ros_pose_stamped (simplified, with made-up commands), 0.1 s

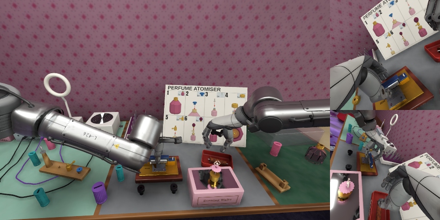R 581 -218 927, 0 0 -100, 64 77 0, 33, tips 15 26 134, 26 75 135, 7 75 136, -11 43 71. L 600 -1 873, 4 -5 -100, -100 2 -4, 34, tips 14 -25 134, 26 -75 135, 7 -75 136, -11 -44 69. Base. Camera 147 -6 1301, 89 -4 -44, -5 -100 0
right_pose: {position: {x: 0.5808, y: -0.2176, z: 0.9269}, orientation: {x: 0.341, y: 0.940, z: 0.002, w: 0.000}}
right_gripper: {position: 0.0331}
right_thumb: {thumb_x: 0.0145, thumb_y: 0.0262, thumb_z: 0.1342}
right_index: {index_x: 0.0260, index_y: 0.0755, index_z: 0.1354}
right_middle: {middle_x: 0.0070, middle_y: 0.0754, middle_z: 0.1358}
right_ring: {ring_x: -0.0108, ring_y: 0.0433, ring_z: 0.0711}
left_pose: {position: {x: 0.5999, y: -0.0007, z: 0.8725}, orientation: {x: 0.700, y: -0.713, z: 0.033, w: 0.005}}
left_gripper: {position: 0.0335}
left_thumb: {thumb_x: 0.0144, thumb_y: -0.0253, thumb_z: 0.1340}
left_index: {index_x: 0.0255, index_y: -0.0749, index_z: 0.1354}
left_middle: {middle_x: 0.0067, middle_y: -0.0751, middle_z: 0.1359}
left_ring: {ring_x: -0.0106, ring_y: -0.0442, ring_z: 0.0685}
base: {forward: 0.0000, left: 0.0000, turn_left: 0.000}

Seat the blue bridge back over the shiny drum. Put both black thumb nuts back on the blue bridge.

right_pose: {position: {x: 0.5782, y: -0.2123, z: 0.9259}, orientation: {x: 0.312, y: 0.950, z: 0.003, w: -0.001}}
right_gripper: {position: 0.0333}
right_thumb: {thumb_x: 0.0147, thumb_y: 0.0260, thumb_z: 0.1342}
right_index: {index_x: 0.0260, index_y: 0.0756, index_z: 0.1354}
right_middle: {middle_x: 0.0069, middle_y: 0.0755, middle_z: 0.1358}
right_ring: {ring_x: -0.0108, ring_y: 0.0432, ring_z: 0.0709}
left_pose: {position: {x: 0.5994, y: -0.0010, z: 0.8806}, orientation: {x: 0.700, y: -0.713, z: 0.033, w: 0.005}}
left_gripper: {position: 0.0328}
left_thumb: {thumb_x: 0.0146, thumb_y: -0.0259, thumb_z: 0.1340}
left_index: {index_x: 0.0259, index_y: -0.0753, index_z: 0.1354}
left_middle: {middle_x: 0.0067, middle_y: -0.0753, middle_z: 0.1358}
left_ring: {ring_x: -0.0106, ring_y: -0.0440, ring_z: 0.0704}
base: {forward: 0.0000, left: -0.0002, turn_left: 0.000}
